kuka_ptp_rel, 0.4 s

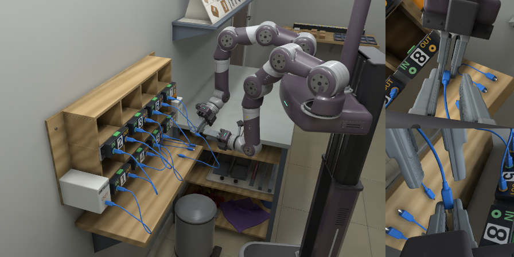R joints 14 76 14 94 -61 -57 -94, 496 -126 116, 52 63 -58, 38 44 82, 12. L joints -41 79 50 60 8 -94 126, 434 -96 126, 83 -55 -9, -38 -44 -81, 30. Torso joints 953. Base. Camera 434 1262 902, 4 -87 -48, -100 -7 3

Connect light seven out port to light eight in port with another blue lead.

R: PTP_REL {A1 0.00, A2 0.04, A3 -0.03, A4 -0.06, A5 -0.04, A6 0.04, A7 0.08}
R: GRIP(0.0)
L: PTP_REL {A1 1.26, A2 1.88, A3 -1.98, A4 -2.28, A5 -0.80, A6 2.10, A7 -0.04}
